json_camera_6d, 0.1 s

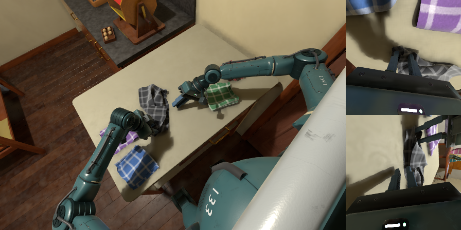R 17 -48 736, -65 53 54, -69 -12 -71, 17. L -86 59 715, 37 23 90, -50 -77 40, 26. Base. Camera 1505, -9 -43 -90
{"right": {"position": [0.017, -0.048, 0.736], "rotation": [0.313, 0.840, -0.443, -0.692, -0.118, -0.712], "gripper": 0.017}, "left": {"position": [-0.086, 0.059, 0.715], "rotation": [-0.783, 0.600, 0.167, -0.501, -0.766, 0.402], "gripper": 0.026}, "base": [0.000, 0.000, 0.000]}

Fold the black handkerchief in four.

{"right": {"position": [0.012, -0.047, 0.737], "rotation": [0.312, 0.842, -0.440, -0.692, -0.116, -0.713], "gripper": 0.017}, "left": {"position": [-0.086, 0.060, 0.716], "rotation": [-0.782, 0.600, 0.168, -0.501, -0.766, 0.402], "gripper": 0.026}, "base": [0.000, 0.000, 0.000]}
